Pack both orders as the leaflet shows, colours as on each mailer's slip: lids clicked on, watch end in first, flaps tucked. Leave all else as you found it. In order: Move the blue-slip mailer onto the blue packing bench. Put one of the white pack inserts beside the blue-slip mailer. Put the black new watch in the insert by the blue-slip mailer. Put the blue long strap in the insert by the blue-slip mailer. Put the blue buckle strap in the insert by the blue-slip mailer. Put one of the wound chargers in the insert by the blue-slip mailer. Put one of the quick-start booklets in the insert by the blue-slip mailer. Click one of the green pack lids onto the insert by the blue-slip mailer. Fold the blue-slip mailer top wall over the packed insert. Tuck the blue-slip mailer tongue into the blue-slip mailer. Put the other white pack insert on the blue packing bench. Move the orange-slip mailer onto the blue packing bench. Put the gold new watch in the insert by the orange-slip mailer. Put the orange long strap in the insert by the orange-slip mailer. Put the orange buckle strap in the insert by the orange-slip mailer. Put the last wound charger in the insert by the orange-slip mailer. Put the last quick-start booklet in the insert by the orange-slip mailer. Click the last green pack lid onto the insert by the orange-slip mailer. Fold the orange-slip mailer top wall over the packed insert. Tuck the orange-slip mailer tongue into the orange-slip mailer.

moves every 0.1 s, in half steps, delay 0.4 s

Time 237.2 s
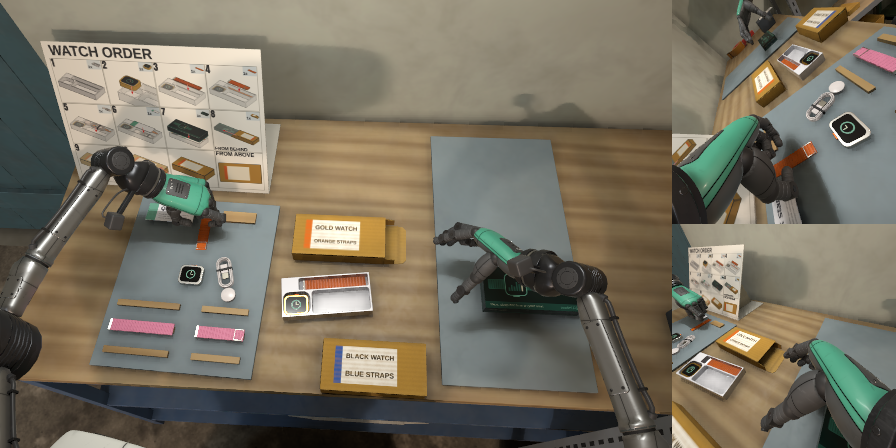C562 R542698332436576491487500599095t515492624i521601625m504602625r488602622l472599605e583665229 L423719365501600500400501507020t516478606i517431607m506456574r490460566l479461560e370670293

L501520498
L500522500
L500520500
L500512500
hold
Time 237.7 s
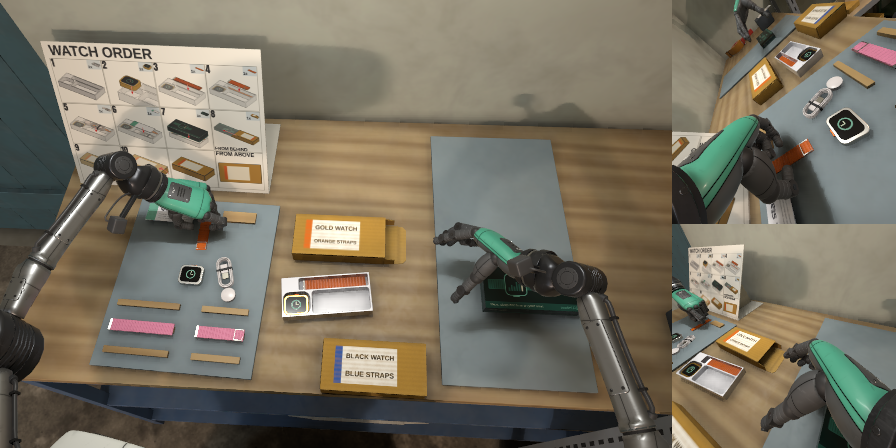C562 R542698332436576491487500599095t515492624i521601625m504602625r488602622l472599605e583665229 L423722365501600500400501506018t517476606i517430608m506456574r490460566l479461560e370672292

hold
L499504497
hold
Li499499500
hold
hold
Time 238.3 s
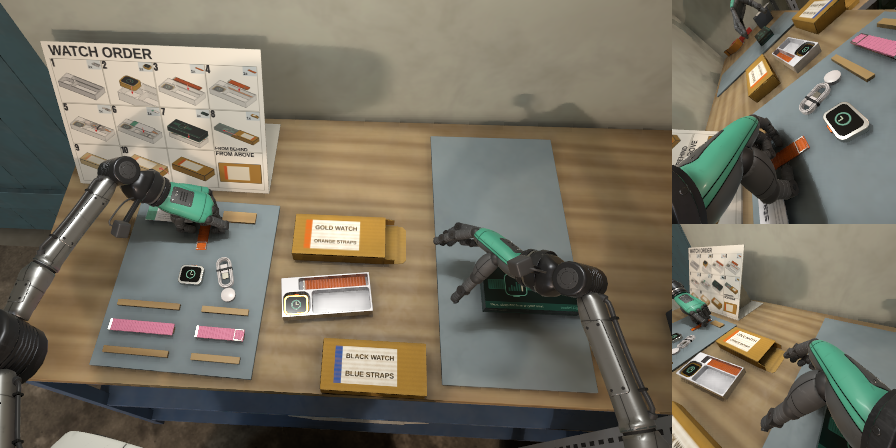C562 R542698332436576492487500599095t515492624i521601625m504602625r488602622l472599605e583665229 L423725365501600500400501507018t517476606i517430608m506456574r490460566l479461560e371673292

Lt501496501i500504501
hold
Lt501496500
Lt501497500i501505500
hold
Lt500498500i501505500
L498504499t500498500i500505500
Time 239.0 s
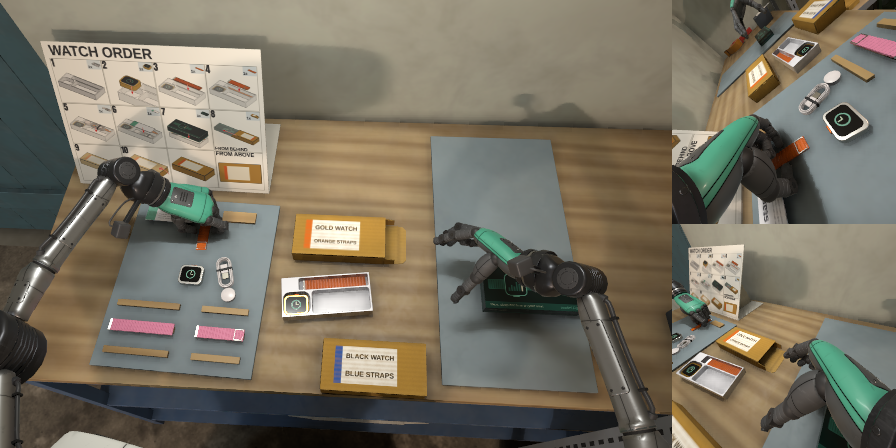C562 R542698332436576492487500599095t515492624i521601625m504602625r488602622l472599605e583665229 L423725364501600500400501506014t517473607i517432608m506456574r490460566l479461560e370673292

Lt500498500
Lt500501500i500501500
Lt500498499i500502499m500500499r500500499l500500498
Li500503499m500500497r500500497
Lt500496499l501500497
L500500500i501504499m500500497r500500497
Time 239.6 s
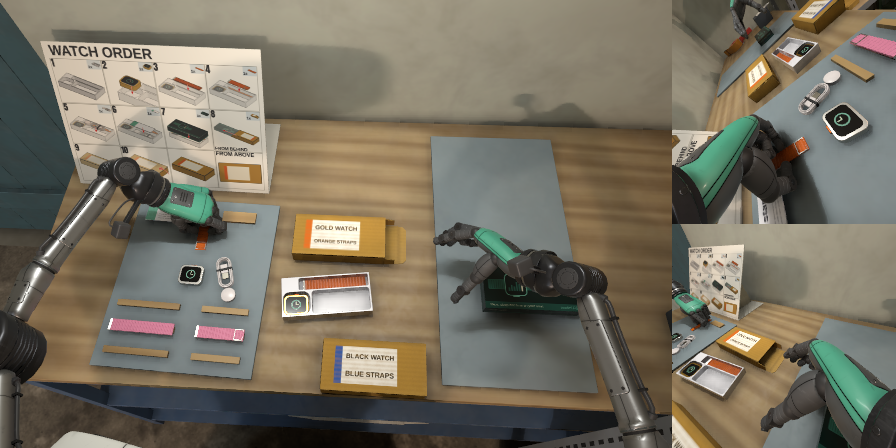C562 R542698332436576492487500599095t515492624i521601625m504602625r488602622l472599605e583665229 L423725364501600500400501506009t517471606i518438608m506456574r490460566l479461560e370673292

L500490500m500500497r500500497l501499497
L500474500m500500497r500500497
L500454500500498500500
L513452494500490500500i500505498m500500497r500499497l500500498
L532462484500476500500e469482487
L547478478500466500500e464486482
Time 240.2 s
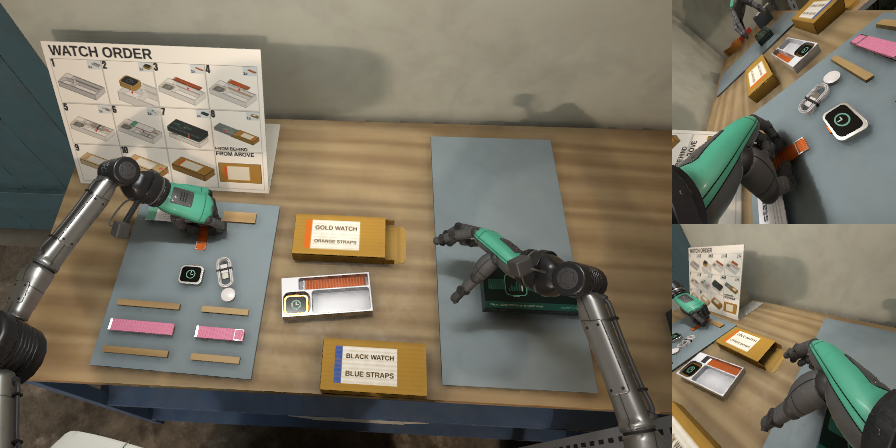C562 R542698332436576491487500599095t515492624i521601625m504602625r488602622l472599605e583665229 L423725364501600500400501507008t517470606i518437608m506456570r490460562l479461556e370673292

L552490477500462500500m500499498r499499499l500499499e471492483
L555496476501462498500e476494486
L553498475501462498500
L553498475500462500500
L552498477498462499500
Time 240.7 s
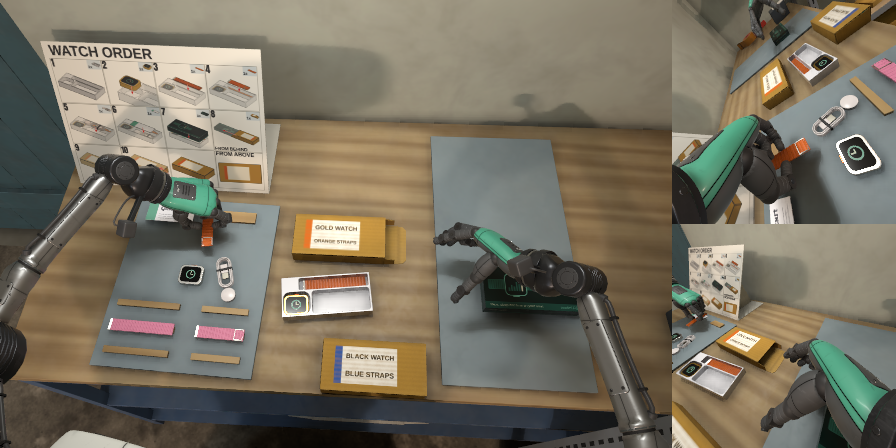C562 R542698332436576491487500599095t515492624i521601625m504602625r488602622l472599605e583665229 L429715362500600500400500491008t517470607i518438608m506456566r490459558l479460553e365669290

L553500475498462499500
L553500475500462500500
L554498478500462500500
L554500478500462500500
L555500476500462500500e529482517
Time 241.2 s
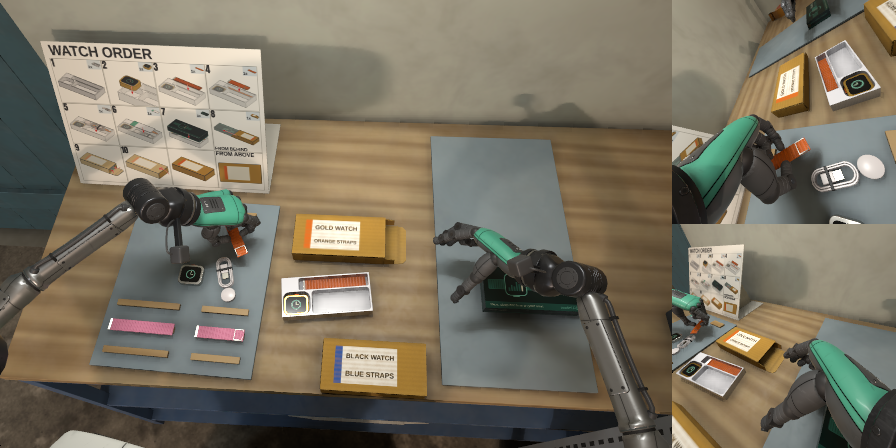C562 R542698332436576491487500599095t515492624i521601625m504602625r488602622l472599605e583665229 L443715355500600500410500456008t517470607i518438608m506455564r490458558l478459553e361667288

L553500475500460500500
L553498475500460500500
L553500475500462500500
L552498477500462500500
L552500477500460500500
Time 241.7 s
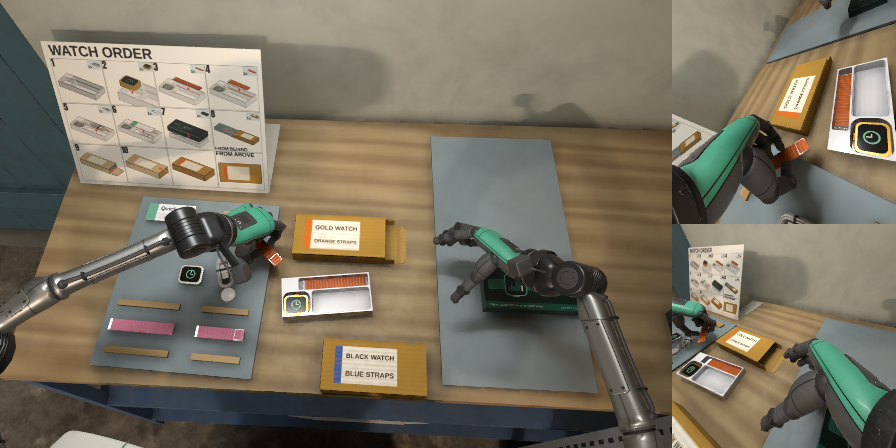C562 R542698332436576491487500599095t515492624i521601625m504602625r488602622l472599605e583665229 L458715349500600500431500428008t517470607i518438608m506455564r490458558l478459553e366663291

L555500476500462500500
L555500476500462500500
L553498475502462501500e575492513
L552500477501462503500e582492510
L551506479499464502500e580500505
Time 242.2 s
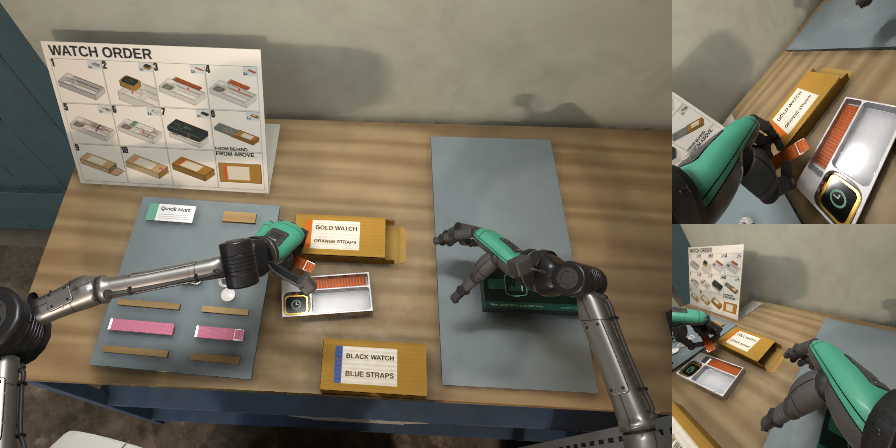C562 R542698332436576491487500599095t515492624i521601625m504602625r488602622l472599605e583665229 L472715343500600500461500408008t517470607i518438608m506455564r490458558l478459553e380662297

L546516480500468500500
L531516486500478500500
L514508492500490500500
hold
L498500499
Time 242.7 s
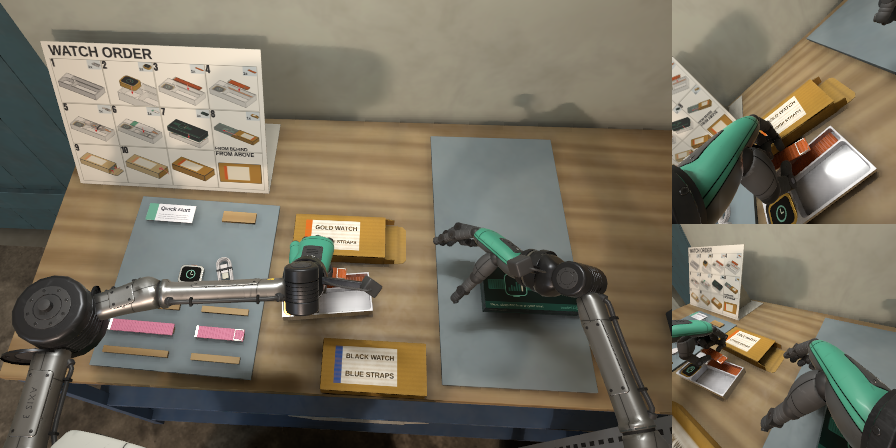C562 R542698332436576491487500599095t515492624i521601625m504602625r488602622l472599605e583665229 L486715336499600500495500400008t517470607i518438608m506455564r490458558l478459553e401661299

hold
L497504501
L495512504499502497500
L494518503
L495518501499500497500
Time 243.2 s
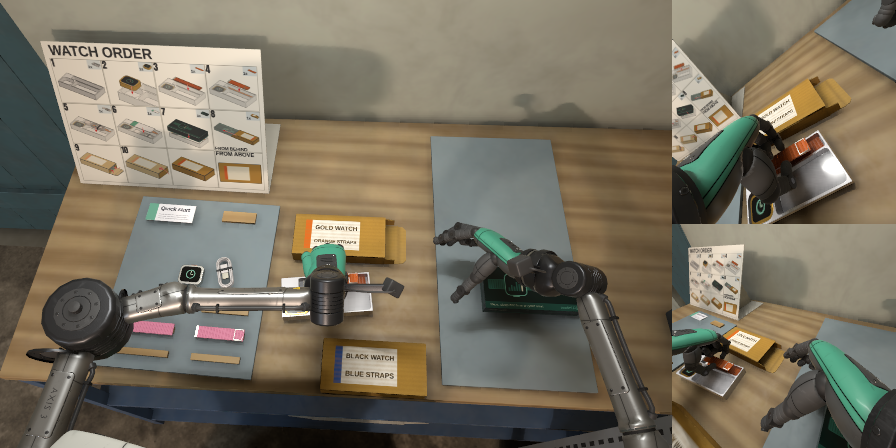C562 R542698332436576491487500599095t515492624i521601625m504602625r488602622l472599605e583665229 L490718335499600500506500400008t517470607i518438608m506455564r490458558l478459553e407663299

L499510502
hold
hold
hold
Lt500499499i501502499
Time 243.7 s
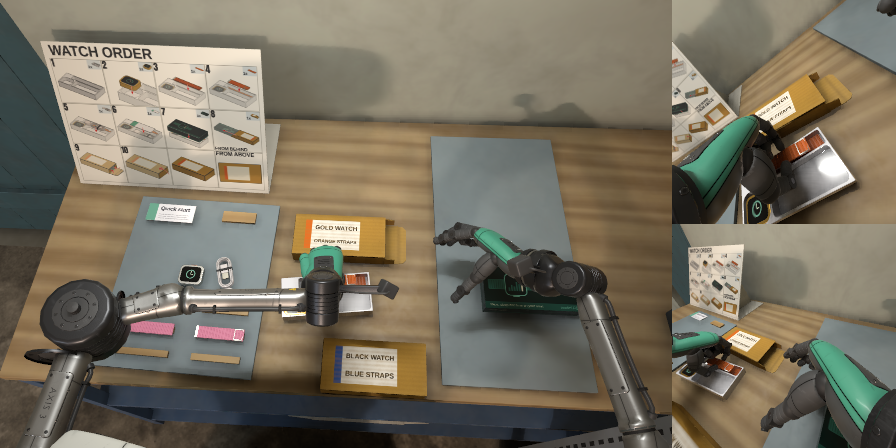C562 R542698332436576491487500599095t515492624i521601625m504602625r488602622l472599605e583665229 L490721335501600500505500400008t517470607i518438608m506455564r490458558l478459553e405665299

Lt500499500i500501500
Lt500501500i500499500
Lt500502500i500498500
Lt500503500i500497500
Lt499506501i499494500m500501503r500500502l500500502
Lt500504500m500501506r500501504l500500503
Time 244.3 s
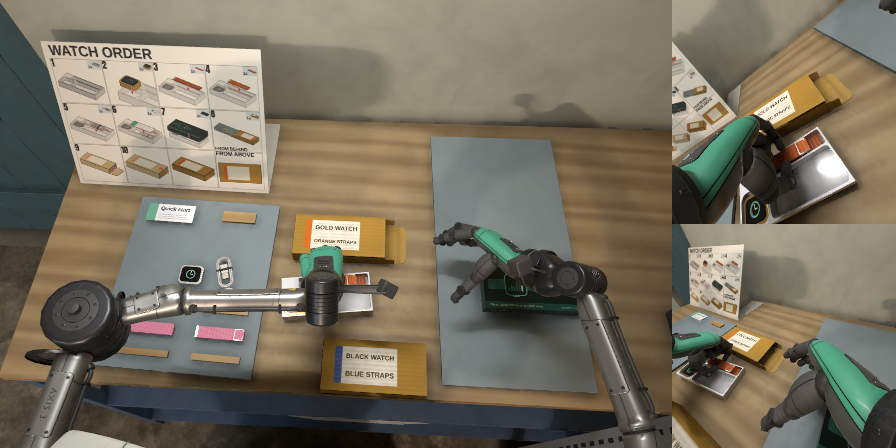C562 R542698332436576491487500599095t515492624i521601625m504602625r488602622l472599605e583665229 L490721335501600500505500400009t517470607i518437608m506455564r490458558l478459553e405665299

Lm500500506l500500503
Lt500500499m500500506r500500504
Lr500499503l501502503
L498494499m500501503r500500502l501502503
L498484499r500500502l501501503
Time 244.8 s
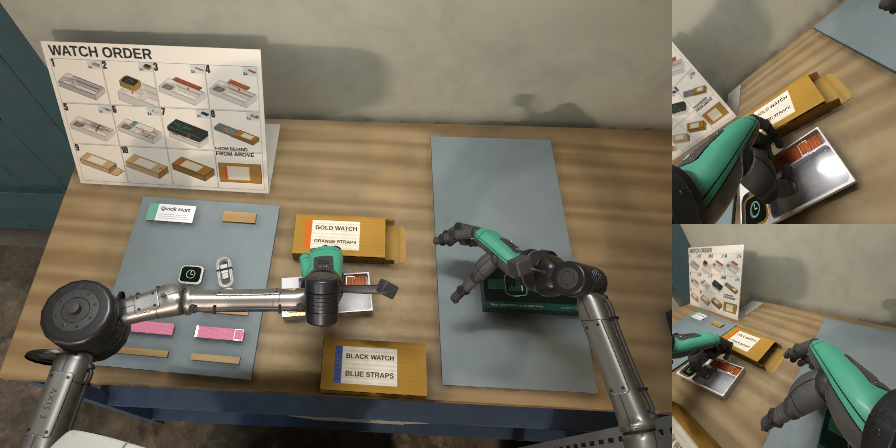C562 R542698332436576491487500599095t515492624i521601625m504602625r488602622l472599605e583665229 L490721335501600500505500400016t517475607i517432608m506456567r490459560l478459554e405665299

L500466500m500500501
L501448498r500501501l500500501e500472500
L500452500r500501501
L500474500
hold
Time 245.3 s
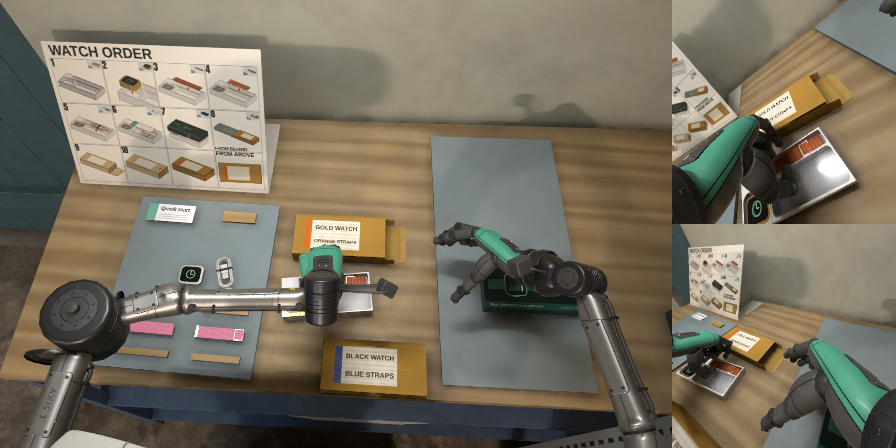C562 R542698332436576491487500599095t515492624i521601625m504602625r488602622l472599605e583665229 L489720335501600500505500400017t517476606i517431608m506457574r490459564l479461559e405664299

hold
hold
Lt500501501i500499502
Lt501506509i499492510
Lt501518516i498478516
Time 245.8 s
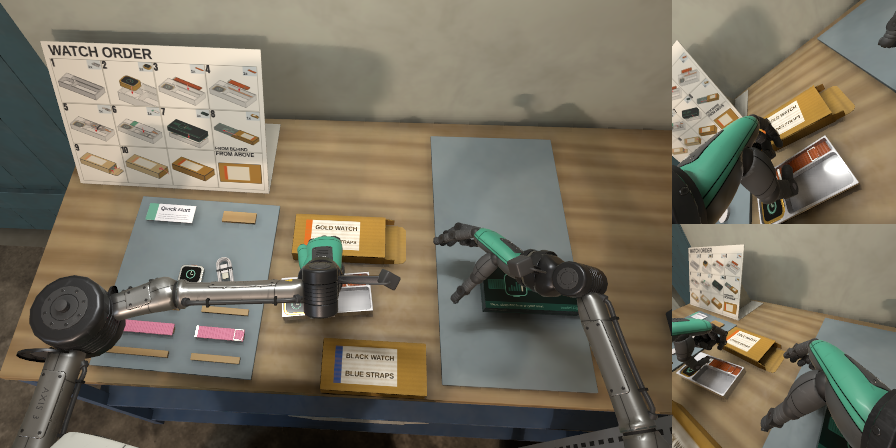C562 R542698332436576491487500599095t515492624i521601625m504602625r488602622l472599605e583665229 L490711335501600500505500400017t517476606i517431608m506457574r490460566l478461560e405660299

Lt501528516i499471513
Lt498529507i500478505
Lt498518501i501489500
Lt497509498i500494498
hold
hold
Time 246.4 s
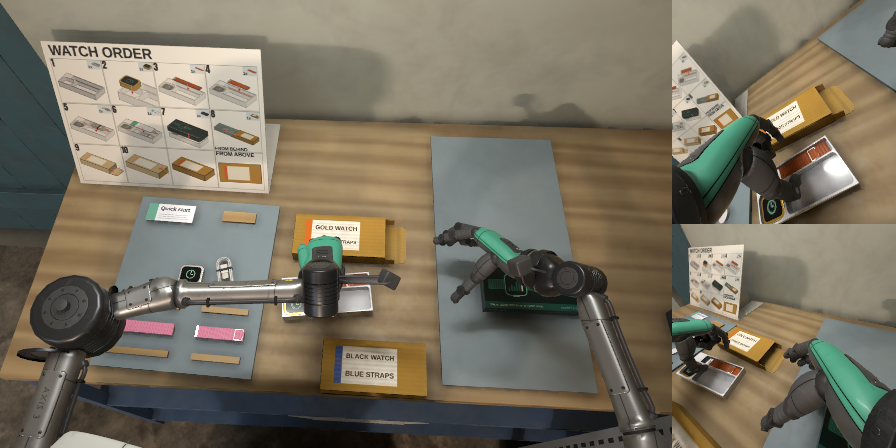C562 R542698332436576491487500599095t515492624i521601625m504602625r488602622l472599605e583665229 L490712335501600500505500400046t518493623i515408625m506457574r490460566l478461560e405660299

L487484499500488500500t500494502i500504501
L472470500500474500500t500488501i500509500
L462474501500466500500t500485501i500510500
L461488500501464503500t500489500i500507499
L462496501501462503500t500490500i500508500
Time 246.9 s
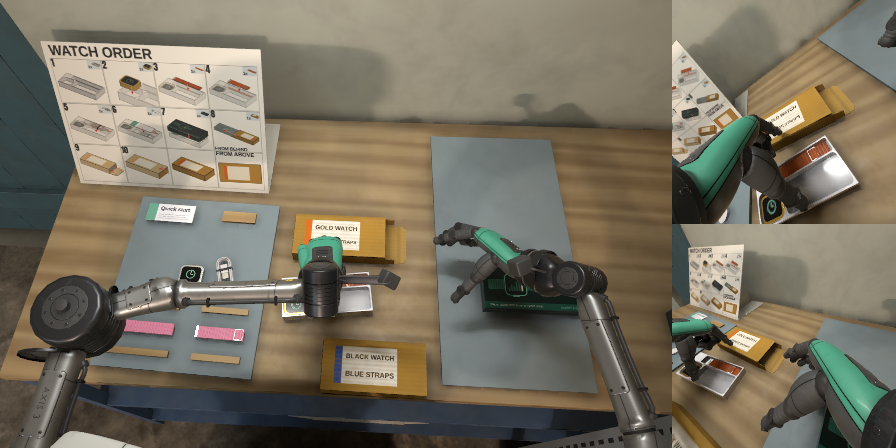C562 R542698332436576491487500599095t515492624i521601625m504602625r488602622l472599605e583665229 L490712335501600500505500400070t515512623i515398625m506457574r490460566l478461560e405660299

L462500501499462502500t500488500i500511500e500498500
L461500503499464502500t500488500i500511500e497496501
L460498502500464500500t500490500i500510500e496488500
L461500500500462500500t500499500i500502500e494480499
L461498500499462502500t500495499i500507499m500500497r500500498l501500498e497474498
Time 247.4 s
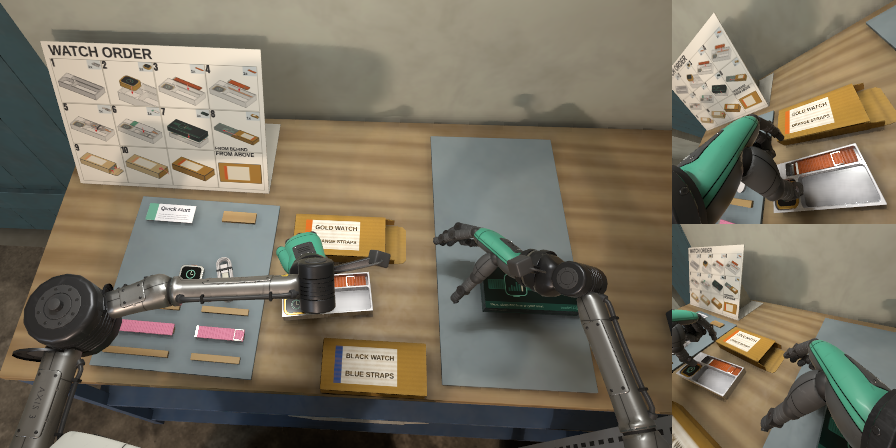C562 R542698332436576491487500599095t515492624i521601625m504602625r488602622l472599605e583665229 L480707336501600500535500406046t515495625i515411626m506457574r490460566l478461560e404659299

L462500501499464502500t500499500i500503500m499500500r500500501l501500500e503476499
L461498503501464503500t500496500m500500501r500500501e501476498
L461500503499464502500t500497500i500503500m500500501r500500501e499478497
L461498500499462502500t500499500i499500500m500500501e499478497
L461498500500462500500e495478497
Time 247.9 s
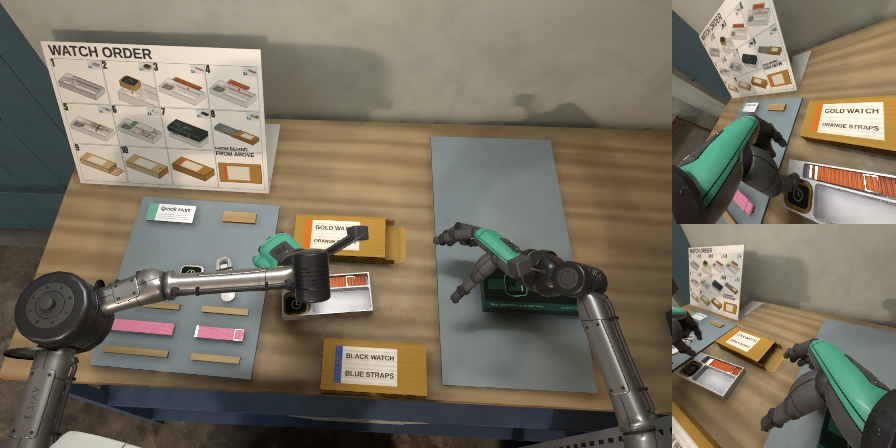C562 R542698332436576491487500599095t515492624i521601625m504602625r488602622l472599605e583665229 L470707336501600500565500424028t515483624i515424626m506456574r490460566l479461559e403655299

L462500501500464500500i500499500e495478497
L461498503499464502500e498478496
L460498502499464502500e499480497
L460498502499464502500e496478495
L462500501499462502500e494482494
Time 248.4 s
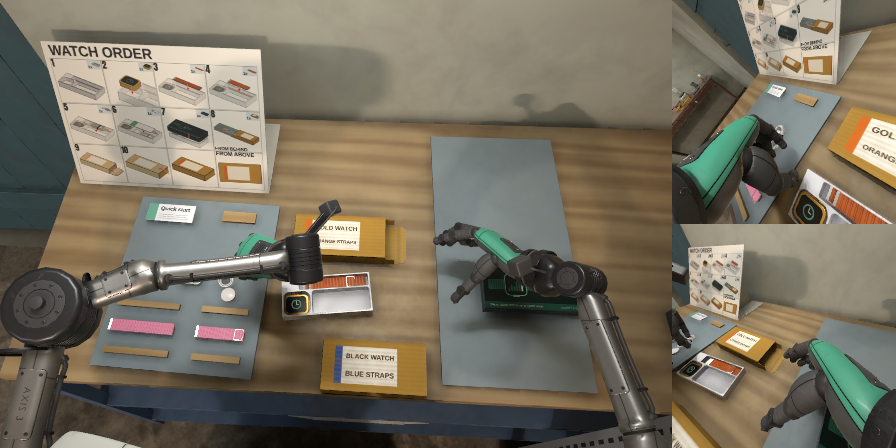C562 R542698332436576491487500599095t515492624i521601625m504602625r488602622l472599605e583665229 L459707337500600501587500450023t515480624i515427626m506457574r490460566l479461560e402649298

L462498501500462500500e498482496
L462500501500464500500e493484496
L460500502500464500500e495484497
L462504501497464501500e498486496
L467512502499468502500e495494497
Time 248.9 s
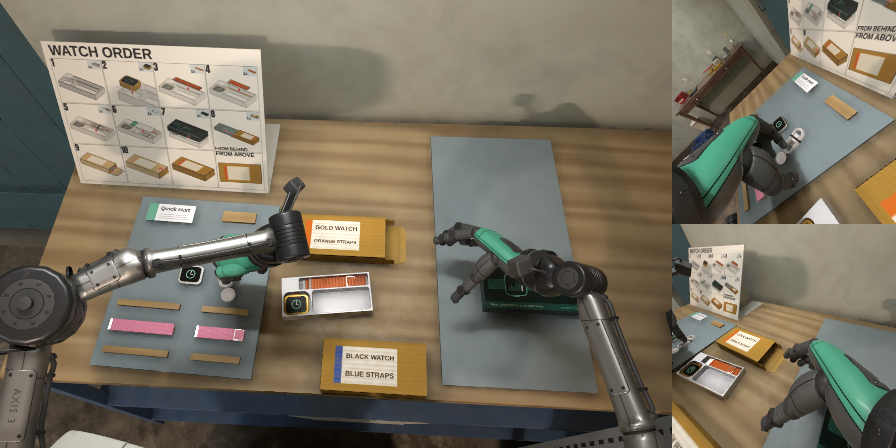C562 R542698332436576492487500599095t515492624i521601625m504602625r488602622l472599605e583665229 L449707337499600500599501483023t515480624i515427626m506457575r490460566l479461560e400643297

L472522500500474500500e496504502
L483518502500484500500
hold
hold
hold
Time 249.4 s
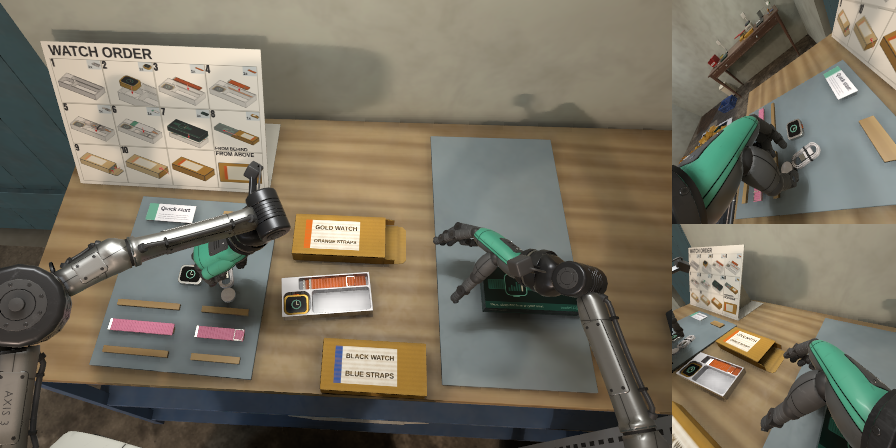C562 R542698332436576492487500599095t515492624i521601625m504602625r488602622l472599605e583665229 L439709338498600499599502516023t515480624i515427626m506457575r490460566l479461560e399640296

hold
hold
L501524498498502499500
L502544497
L502540497500502500500
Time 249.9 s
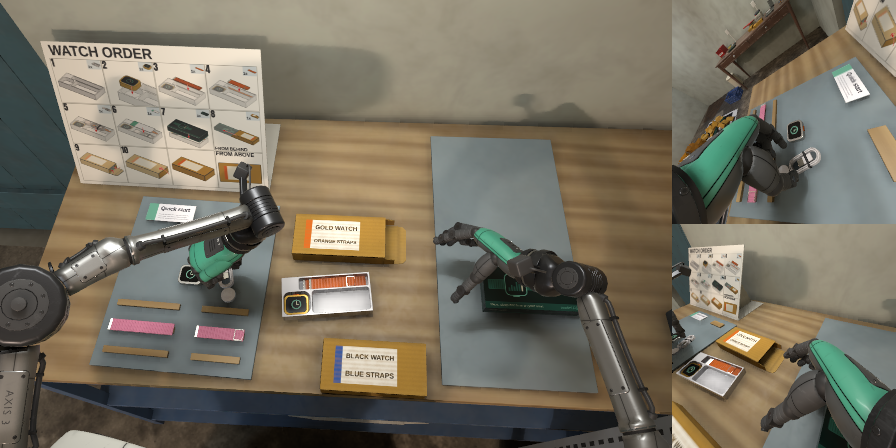C562 R542698332436576492487500599095t515492624i521601625m504602625r488602622l472599605e583665229 L437711338498600499597502523023t515480624i515427626m506457575r490460566l479461560e398641297

L500524500
L500518500
L500516500
L500510500
hold
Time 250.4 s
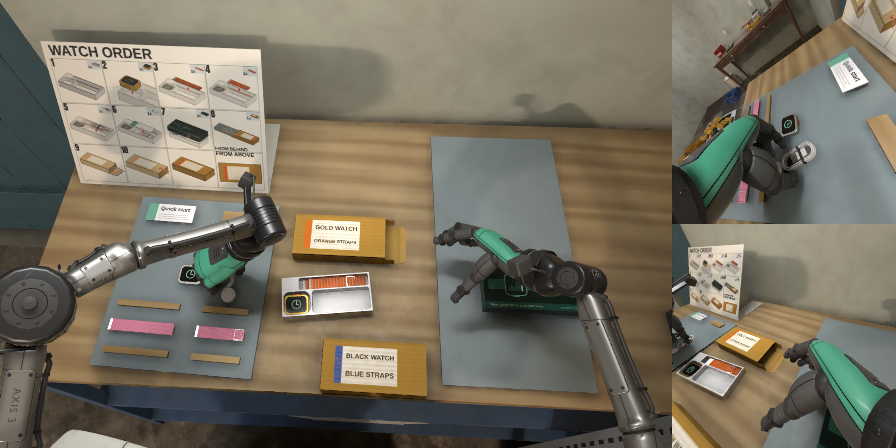C562 R542698332436576491487500599095t515492624i521601625m504602625r488602622l472599605e583665229 L437718338499600499598502521023t515480624i515427626m506457575r490460566l479461560e399644297

hold
L498504499t500495500i500505500
hold
Li500506500
Lt500494500i500506500
L498504499i500506500
Lt500494500i500507500
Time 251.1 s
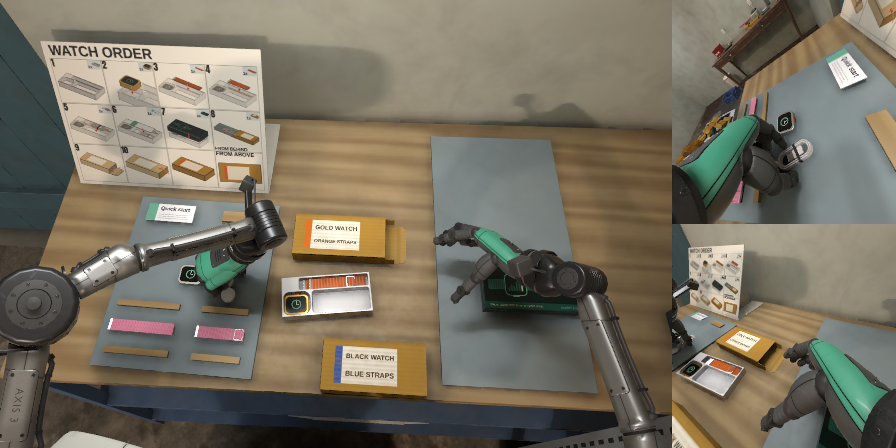C562 R542698332436576492487500599095t515492624i521601625m504602625r488602622l472599605e583665229 L437720338499600499598501521023t515480624i515427626m506457575r490460566l479461560e399646298

Lt500492499i500508499
Li500504499
Li501507498
Lt501488497i502512497m500500497r500500498l500500498
Lt501483496i502517495r500500497
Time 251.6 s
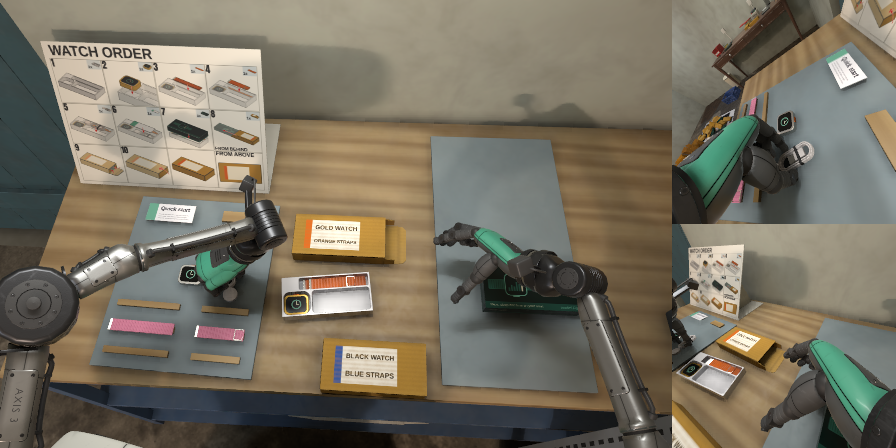C562 R542698332436576492487500599095t515492624i521601625m504602625r488602622l472599605e583665229 L437720338499600499598501521018t515478625i515434626m506457574r490460566l479461560e399645298

Lt501482496m500500497r500500497l501500497
L498500499m500500497r500500497
L498490499m500500497r500500497l501500497
L501470498500502500500m500500497r500500497
L508448498500506500500e501468491
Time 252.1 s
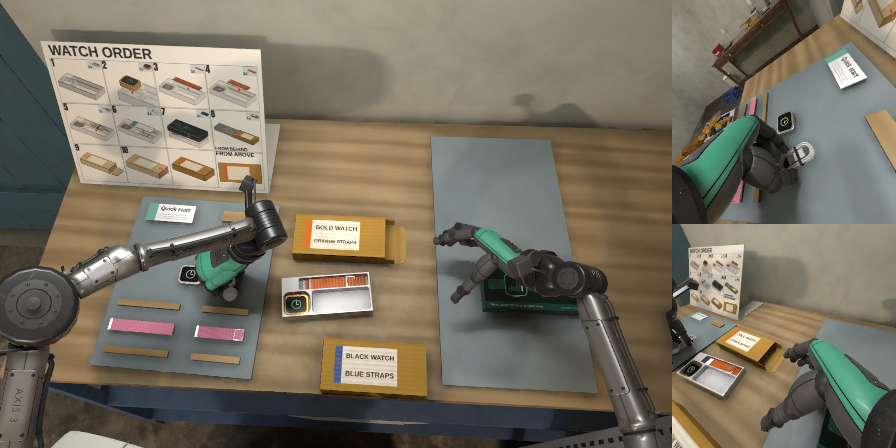C562 R542698332436576491487500599095t515492624i521601625m504602625r488602622l472599605e583665229 L437720338499600499598501521015t515477625i515437626m506457572r490460564l479461558e399645298

L519446495500516500500m500500497r500499497l500500498
L532466493500528500500
L540486491500536500500m500500497r500499497l500499498
L544494491500538500500
L544496491500538500500m500500497r499499498l500499499
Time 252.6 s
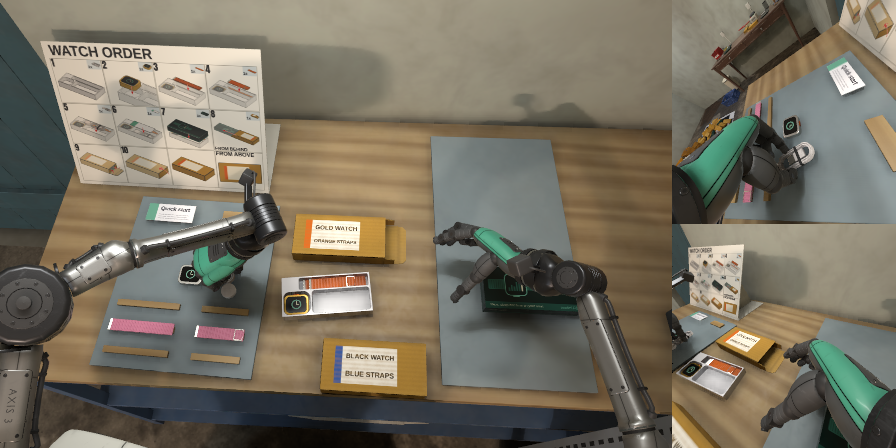C562 R542698332436576491487500599095t515492624i521601625m504602625r488602622l472599605e583665229 L438713338499600499598501518015t515476625i515437626m506456568r490460560l479461554e398642297

L544500491500538500500
L543500490500538500500
L543500490500538500500m500499499r500498499l500499499e521488496
L544500491500538500500
L543498493500538500500
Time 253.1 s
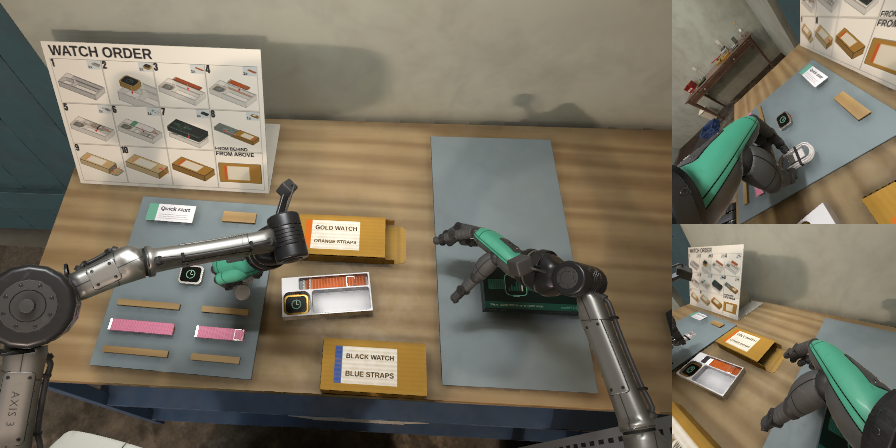C562 R542698332436576491487500599095t515492624i521601625m504602625r488602622l472599605e583665229 L449710335499600499599501485015t515476625i515437626m506456564r490459557l479460552e403638296

L543498490501538498500
L543500490501538498500
L543500490500538500500
L542500492500538500500e512492495
L543500493501538498500e512492495
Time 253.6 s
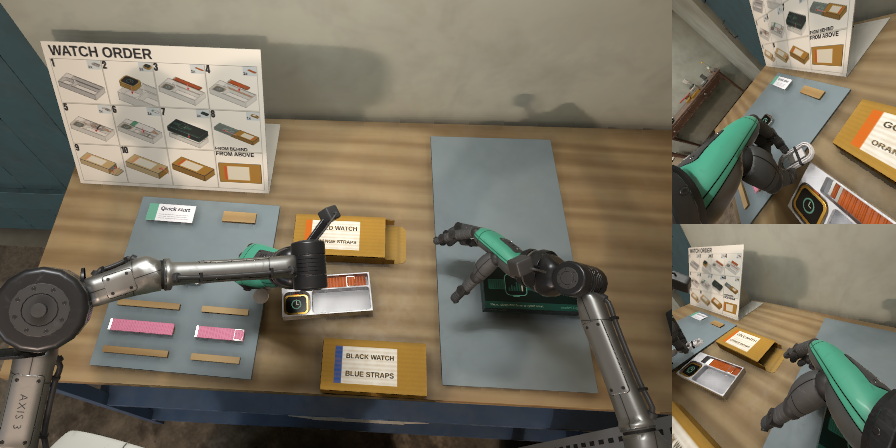C562 R542698332436576491487500599095t515492624i521601625m504602625r488602622l472599605e583665229 L461710333498600500587501451015t515476625i515437626m506455562r490457556l478459551e408636295

L544498491501538498500e511496497
L543498490500538500500e511496497
L543496490500538500500
L543500490501538498500
L543502490499538497500e498518508
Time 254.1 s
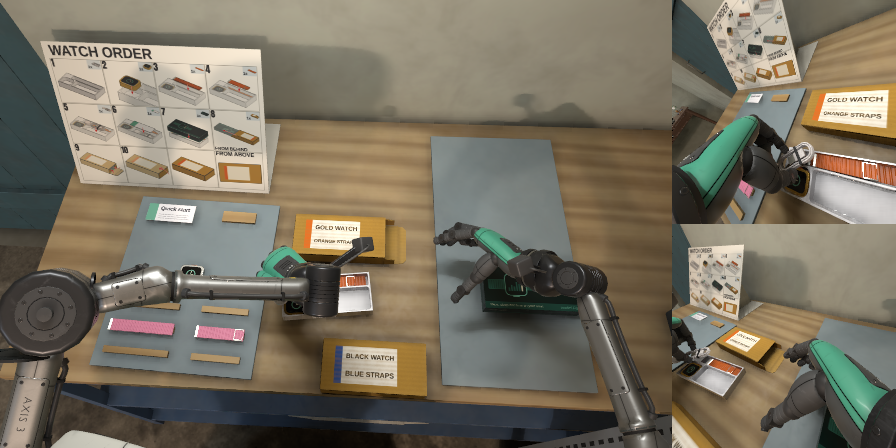C562 R542698332436576491487500599095t515492624i521601625m504602625r488602622l472599605e583665229 L473710330499600500564501423015t515476625i515437626m506455562r490457556l478459551e411634294

L543500493498538499500e497520510
L543502493500538500500e502516504
L540506491501536498500e504516505
L536514489501532498500e499528509
L525514493501522498500e499528509
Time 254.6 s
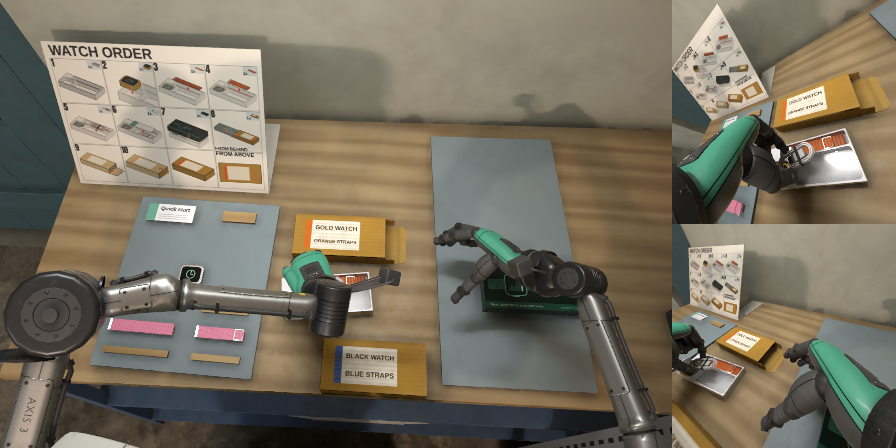C562 R542698332436576491487500599095t515492624i521601625m504602625r488602622l472599605e583665229 L485710328499600500533501406015t515476625i515437626m506455562r490457556l478459551e413635294

L511510497
hold
L500498500500500500500
hold
hold
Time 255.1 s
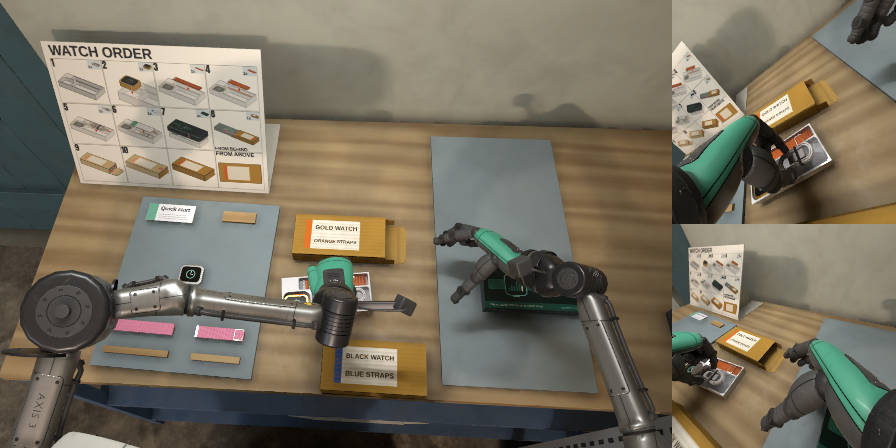C562 R542698332436576491487500599095t515492624i521601625m504602625r488602622l472599605e583665229 L494713326499600501506501400015t515476625i515437626m506455562r490457556l478459551e413641295

L498508499500506500500
L499516497502510501500
L499518497
L499514497
hold
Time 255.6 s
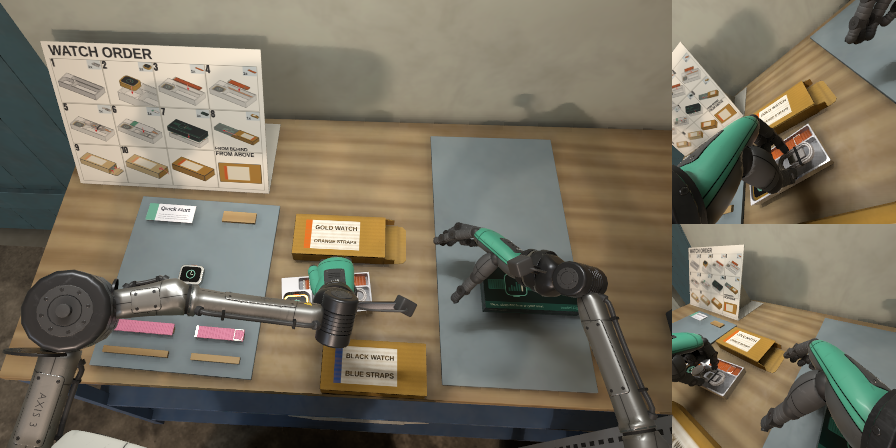C562 R542698332436576492487500599095t515492624i521601625m504602625r488602622l472599605e583665229 L494713326499600501506501400015t515476625i515437626m506455562r490457556l478459551e413642296

L500502500
hold
hold
Lt502487497i502512497
Lt501495499i501504499
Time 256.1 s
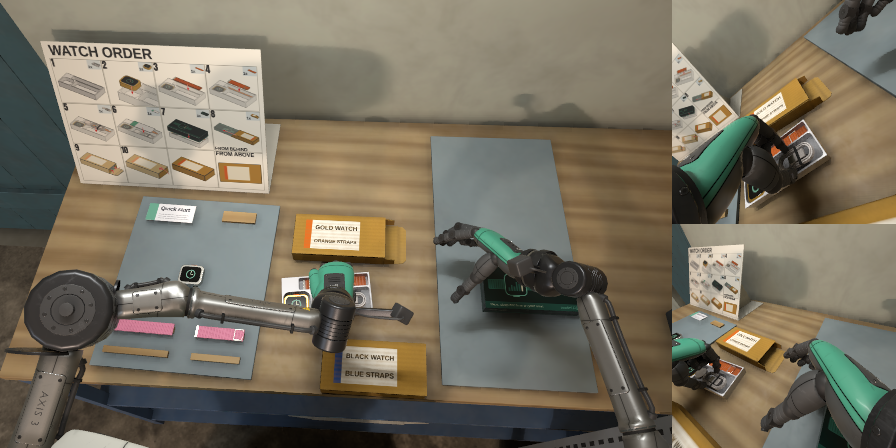C562 R542698332436576491487500599095t515492624i521601625m504602625r488602622l472599605e583665229 L494716325499600502502502400015t515476625i515437626m506455562r490457556l478459551e413643296

Lt500501500i500499500
Lt500502500
Lt500502500i500499500
Lt500502500i500498500
Lt500505500i500493500m500500502r500501501l500501501
Lt500509499i500488499r500501502l501503503
Lt500507499i500489499m500502507r500502506l500501504
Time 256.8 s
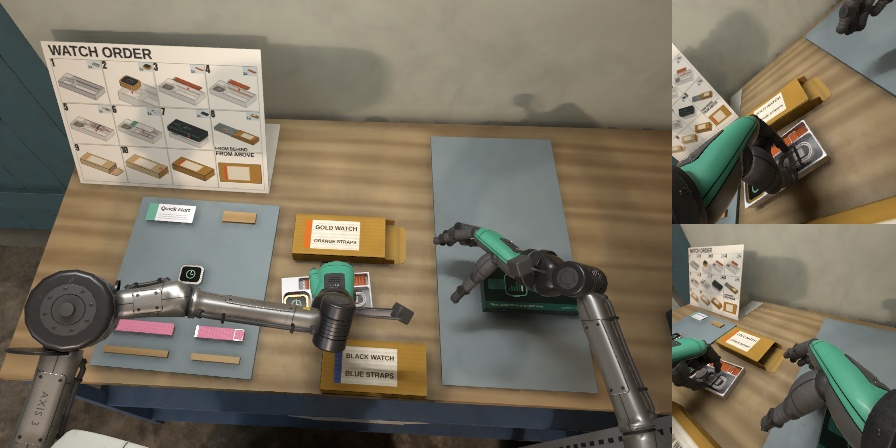C562 R542698332436576491487500599095t515492624i521601625m504602625r488602622l472599605e583665229 L494716326499600502502502400018t515478625i515435626m506455562r490457556l478459551e413643296

Lt500502500m500502508r500501504l500501503
Li500498500m500501507l501500505
Lt500498500m500499505r500502503
L500496500r500502503l501500504
L500486500r500501503l500500502
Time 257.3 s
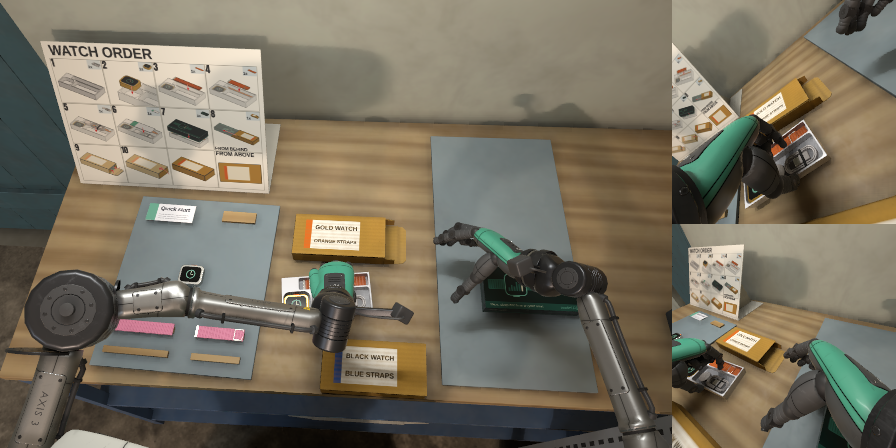C562 R542698332436576491487500599095t515492624i521601625m504602625r488602622l472599605e583665229 L494716326499600502502502400031t515486624i515424625m506456565r490459558l478461553e413643296

L497472501r500500502
L484456507
L468446516500502500500r500499501
L440462532r500499501e438480499
L417484545498504499500e422488499
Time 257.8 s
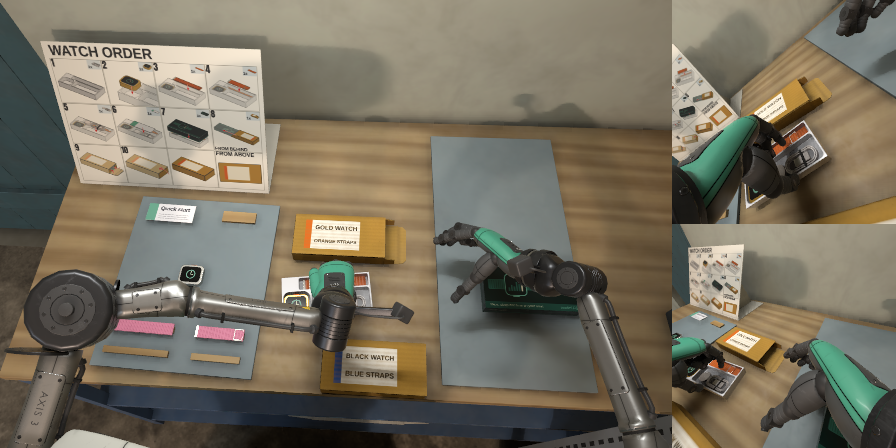C562 R542698332436576491487500599095t515492624i521601625m504602625r488602622l472599605e583665229 L494715326499600502502502400031t515485624i515422625m506456574r490461564l479461559e413643296

L407496550498504499500e412494496
L404500551500504500500e414502492
L406500552500504500500e415506488
L406500552500504500500e419508484
L405500549e426508481
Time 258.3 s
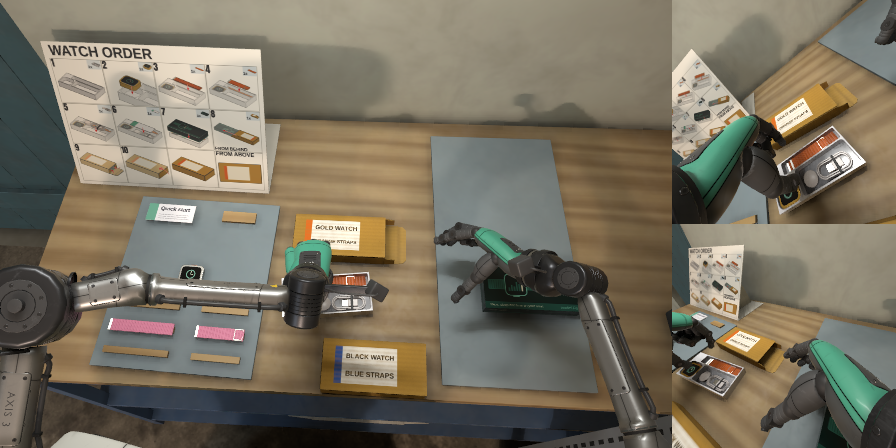C562 R542698332436576492487500599095t515492624i521601625m504602625r488602622l472599605e583665229 L482706332499600501500501400031t515485624i515422625m506456574r490460566l479461559e399638296

L406498552500504500500e432506477
L406500552
L406498552500504500500
L405500549500504500500
L404500551e452514475
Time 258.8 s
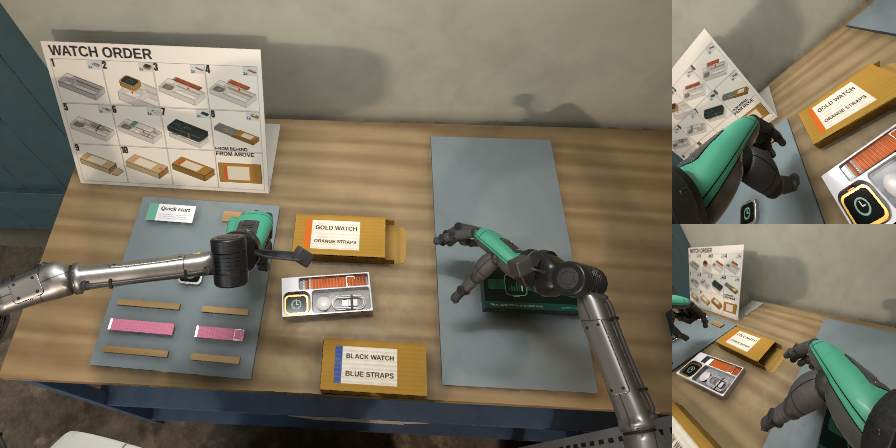C562 R542698332436576492487500599095t515492624i521601625m504602625r488602622l472599605e583665229 L457706346500600501497501400031t515485624i515422625m506456574r490460566l479461559e377639292

L406500552500504500500e462512478
L407498550e465510477
L408500548501504498500e472514484
L413502547e477516487
L432518537500502500500e486516492
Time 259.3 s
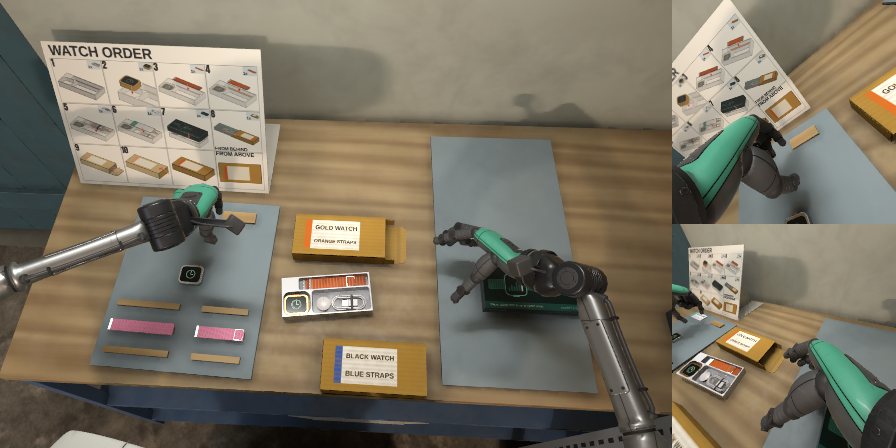C562 R542698332436576492487500599095t515492624i521601625m504602625r488602622l472599605e583665229 L431706361500600501493501400031t515485624i515422625m506456574r490460566l479461559e361643286

L454532524
L477526512
hold
hold
hold
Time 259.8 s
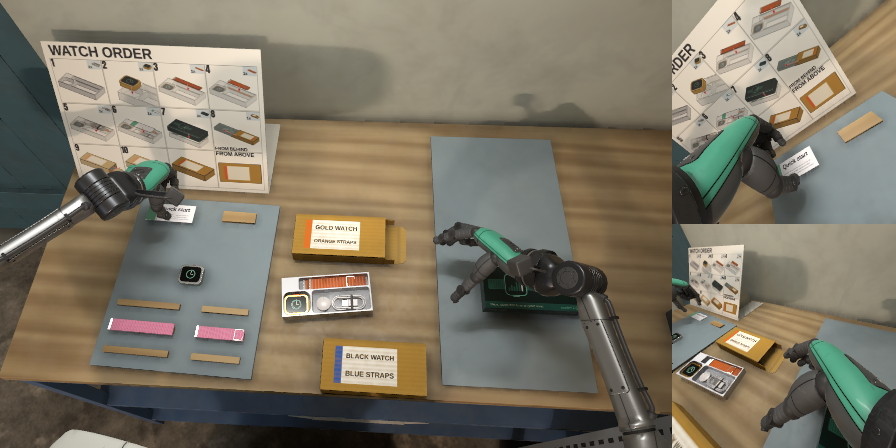C562 R542698332436576492487500599095t515492624i521601625m504602625r488602622l472599605e583665229 L408708373500600500490500401031t515485624i515422625m506456574r490460566l479461559e354647282

hold
L497522498
L494544494502500501500
L496542495
L498526499
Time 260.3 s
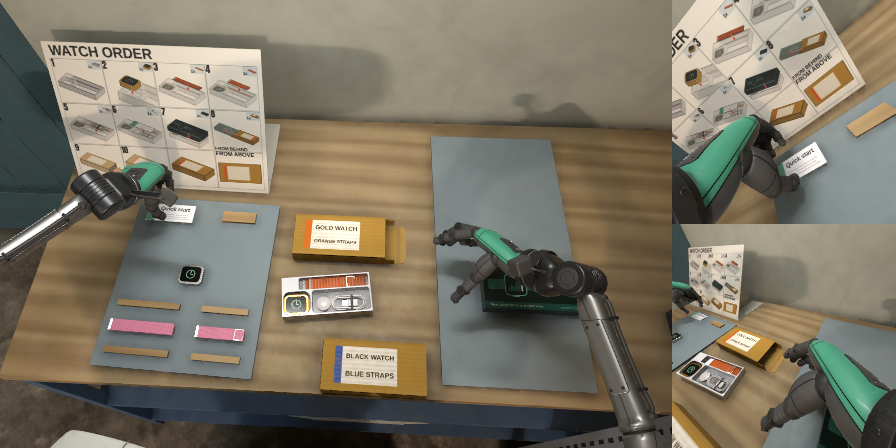C562 R542698332436576491487500599095t515492624i521601625m504602625r488602622l472599605e583665229 L405711375500600500490500401031t515485624i515422625m506456574r490460566l479461559e354649282

L500516500
L501516498
L501510498
hold
hold
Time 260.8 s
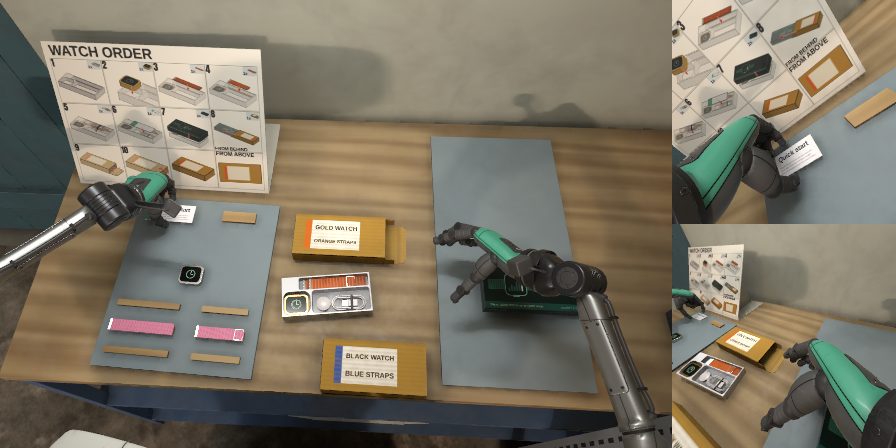C562 R542698332436576491487500599095t515492624i521601625m504602625r488602622l472599605e583665229 L404719375500600501490501401031t515485624i515422625m506456574r490460566l479461559e353652282

L500504500t501500500
L499504502
hold
Lt501499501
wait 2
Lt501494500i500505500
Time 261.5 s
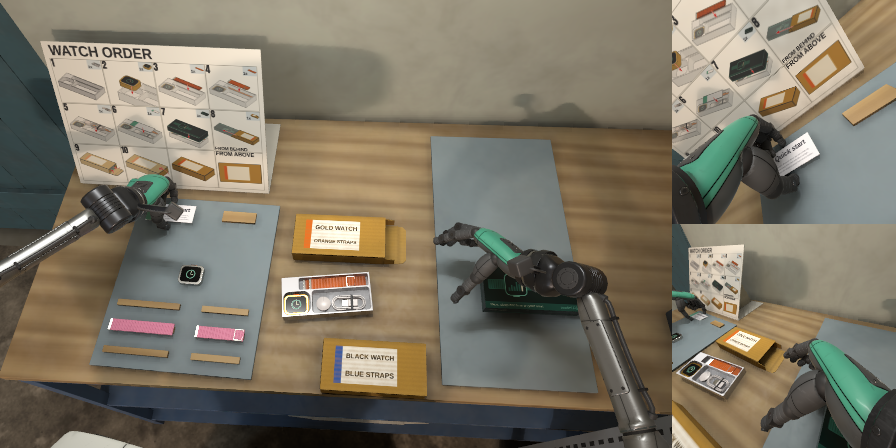C562 R542698332436576492487500599095t515492624i521601625m504602625r488602622l472599605e583665229 L404721374500600501490501401031t515485624i515422625m506456574r490460566l479461559e354652282

L500506500
Li500505500
Li500505500
Li500505500
Lt501494500i500505500
Lt501499500i500505500
Lt501497499i500502499
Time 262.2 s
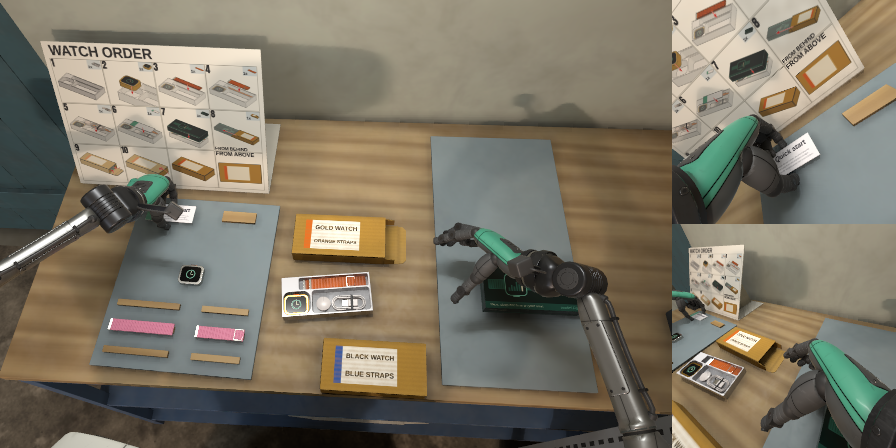C562 R542698332436576492487500599095t515492624i521601625m504602625r488602622l472599605e583665229 L404721374500600501490501401028t514484625i515427625m506456574r490460566l479461559e354652282

Lt501492499i500505499m500500499r500500499l500500499
Lt501489499i500506499m500500497r500500497l501500497
L498500499
L497490501i501506499m500500497r500500497
L503470499t501490499i501508498m500500497r500500497l500500498
L510446494m500500497l500500498e499476495
